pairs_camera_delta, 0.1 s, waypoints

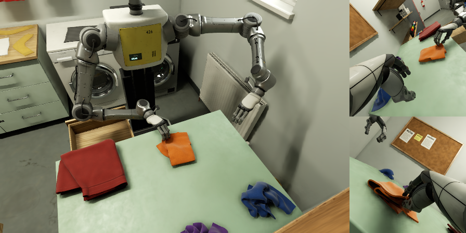R -48 115 1100, 40 90 18, 47 -3 -88, 7, tips 16 38 134, 25 61 136, 6 61 135, -11 65 131. L 341 5 1023, -16 74 65, 65 -42 63, 50, tips 13 -18 134, 25 -84 135, 7 -84 135, -11 -84 132. Base. Camera 1748, 5 -66 -75

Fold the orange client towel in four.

R: position x=+0 y=+0 z=+0 grip=-7 thumb thumb_x=+1 thumb_y=+4 thumb_z=+0 index index_x=+0 index_y=-7 index_z=-1 middle middle_x=+0 middle_y=-5 middle_z=+0 ring ring_x=+0 ring_y=-4 ring_z=+0 | L: position x=+0 y=+0 z=+0 grip=+1 thumb thumb_x=+0 thumb_y=+0 thumb_z=+0 middle middle_x=+0 middle_y=+0 middle_z=+0 ring ring_x=+0 ring_y=+0 ring_z=+0 | base forward=+0 left=+0 turn_left=+0.0
